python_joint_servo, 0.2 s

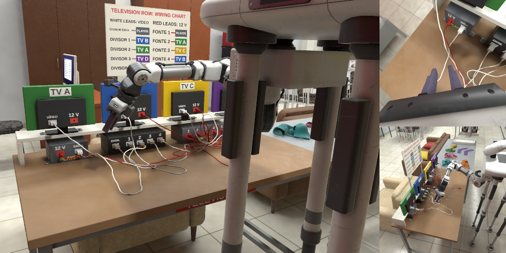R joints 32 103 -84 123 82 -67 48, 659 289 185, 35 38 -86, 74 -67 1, 27. Torso joints 633. Base. Camera -395 611 467, 82 -52 -25, -53 -85 3
arm.servo_j([0.560, 1.803, -1.460, 2.143, 1.425, -1.162, 0.840])
arm.gripper.move(0.027)
torso.move(0.633)
base.move(0.000, 0.000, 0.000)

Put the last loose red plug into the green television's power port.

arm.servo_j([0.785, 1.699, -1.420, 2.238, 1.582, -1.100, 0.342])
